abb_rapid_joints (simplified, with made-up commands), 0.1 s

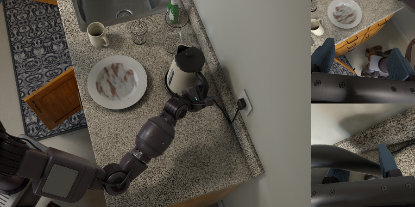R joints 21 55 10 78 -153 39 54, 678 -693 152, 86 -39 -34, -51 -71 -48, 52. L joints 78 53 -21 120 -70 78 4, 452 57 467, 5 -78 -62, -100 -9 3, 94. Torso joints 260. Camera 49 -788 1480, 34 18 -92, 47 -88 1
T_ROB_R: MoveAbsJ [21.3,54.5,10.2,78.1,-152.7,38.6,53.5], v10, fine, tool0;
T_ROB_R: g_MoveTo 52.4;
T_ROB_L: MoveAbsJ [77.7,52.7,-20.9,119.5,-69.6,78.5,4.1], v10, fine, tool0;
T_ROB_L: g_MoveTo 94.0;
Set_torso [260.0];

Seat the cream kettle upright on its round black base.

T_ROB_R: MoveAbsJ [22.7,54.1,10.0,76.8,-151.7,38.5,53.8], v100, fine, tool0;
T_ROB_R: g_MoveTo 47.4;
T_ROB_L: MoveAbsJ [77.5,52.8,-20.8,119.8,-69.6,78.4,4.1], v20, fine, tool0;
